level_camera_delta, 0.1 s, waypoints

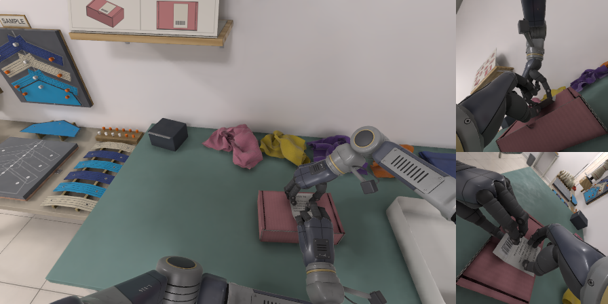R 218 543 396, 0 100 0, -100 0 5, 36, tips 15 21 124, 23 72 125, 6 72 125, -10 40 66, -21 39 59. L 219 524 330, 4 50 86, -3 87 -50, 24, tips 15 -25 124, 24 -64 125, 6 -64 125, -10 -41 63, -21 -39 56. Base. Head 8 42. Camera 1422, 0 67 74, 100 0 0

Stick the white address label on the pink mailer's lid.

R503513500500501499502t500500499i500506501m500500500r500500499l500500500 L500498489500499500499t500499500i499501499m500500499r500500500l501501503 B500500500 E500500
